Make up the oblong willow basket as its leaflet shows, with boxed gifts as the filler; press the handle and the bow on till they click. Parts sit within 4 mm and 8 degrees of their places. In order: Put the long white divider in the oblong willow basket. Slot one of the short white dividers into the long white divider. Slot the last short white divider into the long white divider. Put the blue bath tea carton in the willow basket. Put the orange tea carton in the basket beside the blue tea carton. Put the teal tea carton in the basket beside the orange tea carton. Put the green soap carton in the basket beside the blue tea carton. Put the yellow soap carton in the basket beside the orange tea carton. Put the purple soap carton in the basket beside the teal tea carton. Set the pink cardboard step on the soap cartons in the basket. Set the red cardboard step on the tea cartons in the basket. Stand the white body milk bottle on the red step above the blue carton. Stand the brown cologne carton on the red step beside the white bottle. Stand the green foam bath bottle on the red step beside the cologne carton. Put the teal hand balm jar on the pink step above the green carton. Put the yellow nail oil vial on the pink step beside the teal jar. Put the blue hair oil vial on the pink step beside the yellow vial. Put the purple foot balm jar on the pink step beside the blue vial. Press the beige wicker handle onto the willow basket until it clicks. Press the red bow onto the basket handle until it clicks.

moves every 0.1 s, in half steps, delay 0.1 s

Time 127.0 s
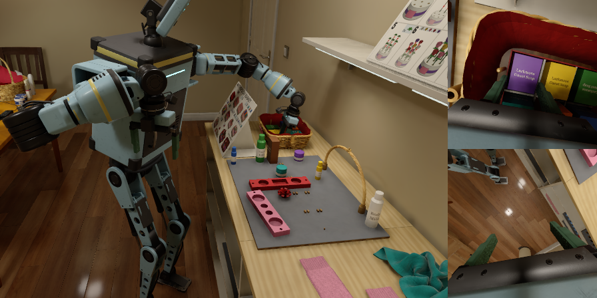C526 R458609464500600500596500473110e389579437 L586677652474597497488500599058e535588673

hold
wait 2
L500480500
L500456500
L500438500
L498434500
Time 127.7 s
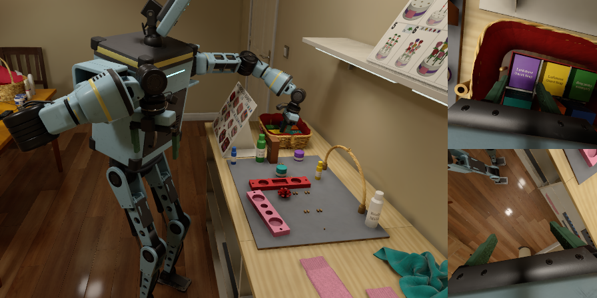C526 R458609464500600500596500473110e389579437 L586671652475597497488500599058e534586674

L500430498e491466515
L499430492500502500525e491466513
L487444459500512496500e493472510
L476460424501522492500e498476502
L469470399501528490500
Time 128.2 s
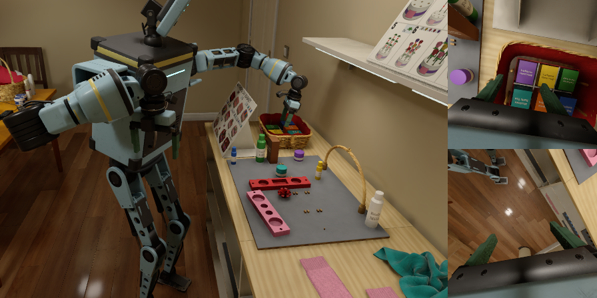C526 R458609464500600500596500473110e389579437 L584654646477597498494500600083e531578679

L468472385501532488500
L467472381499534488500
L465474381497534488500e521478459
L465480381497534490500e524478450
L465484379495534490500e529482438
